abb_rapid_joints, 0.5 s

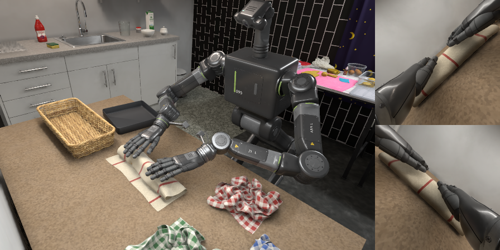R joints 53 35 -57 106 9 -54 51, 604 -85 3, 45 14 -88, 84 26 47, 29, tips 56 104 75, 27 142 100, 4 153 102, -17 145 98, -40 123 85. L joints 58 35 -64 106 8 -54 58, 604 73 1, 45 -14 -88, -84 26 -47, 29, tips 55 -104 75, 27 -143 96, 4 -153 102, -18 -145 98, -40 -123 85. Torso joints 194. Base. Camera 1006 583 603, -59 -64 -50, -75 66 4
T_ROB_R: MoveAbsJ [52.9,34.5,-56.9,106.3,9.3,-53.9,51.2], vmax, fine, tool0;
T_ROB_R: g_MoveTo 28.7;
T_ROB_R: Set_thumb [55.6,103.6,74.6];
T_ROB_R: Set_index [26.6,141.5,99.6];
T_ROB_R: Set_middle [4.4,153.1,101.6];
T_ROB_R: Set_ring [-17.4,144.6,97.7];
T_ROB_R: Set_little [-39.6,122.8,85.2];
T_ROB_L: MoveAbsJ [57.9,35.1,-64.2,105.7,7.7,-53.6,58.1], vmax, fine, tool0;
T_ROB_L: g_MoveTo 29.5;
T_ROB_L: Set_thumb [55.5,-103.8,74.6];
T_ROB_L: Set_index [26.7,-143.2,96.3];
T_ROB_L: Set_middle [4.4,-153.2,101.6];
T_ROB_L: Set_ring [-17.9,-144.7,97.7];
T_ROB_L: Set_little [-39.6,-122.7,85.4];
Set_torso [194.4];
Set_base [0.0,0.0,0.0];

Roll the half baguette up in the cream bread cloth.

T_ROB_R: MoveAbsJ [51.8,34.3,-57.0,105.5,8.2,-52.6,51.5], vmax, fine, tool0;
T_ROB_R: g_MoveTo 29.1;
T_ROB_R: Set_thumb [55.3,103.0,75.1];
T_ROB_R: Set_index [27.1,143.5,96.4];
T_ROB_R: Set_ring [-17.3,144.6,97.6];
T_ROB_L: MoveAbsJ [56.6,34.6,-64.2,104.5,6.2,-52.3,58.5], vmax, fine, tool0;
T_ROB_L: g_MoveTo 29.9;
T_ROB_L: Set_thumb [54.8,-103.2,74.8];
T_ROB_L: Set_index [26.8,-143.1,96.7];
T_ROB_L: Set_middle [4.5,-153.2,101.6];
T_ROB_L: Set_ring [-17.9,-144.8,97.6];
T_ROB_L: Set_little [-39.8,-123.0,84.6];
Set_base [0.0,0.2,0.0];
